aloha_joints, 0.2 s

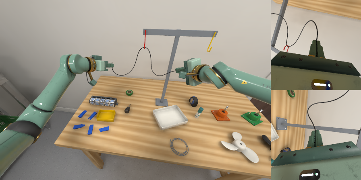R joints 87 45 -86 102 -154 44 -57, 637 -129 1172, 81 42 -42, 30 32 90, 2. L joints 45 36 -20 100 -149 68 172, 638 238 1169, 82 -40 -41, 37 92 -17, 2. Torso joints 409. Base. Camera 126 14 1455, 74 12 -66, 16 -99 0
[0.778, 0.622, -0.352, 1.744, -2.602, 1.190, 3.010, 0.02, 1.515, 0.780, -1.498, 1.774, -2.684, 0.766, -0.986, 0.02, 0.409, 0.000, 0.000, 0.000]

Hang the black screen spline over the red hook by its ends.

[0.750, 0.541, -0.391, 1.652, -2.614, 1.155, 2.997, 0.00, 1.438, 0.689, -1.513, 1.663, -2.656, 0.705, -0.987, 0.00, 0.409, 0.000, 0.000, 0.000]
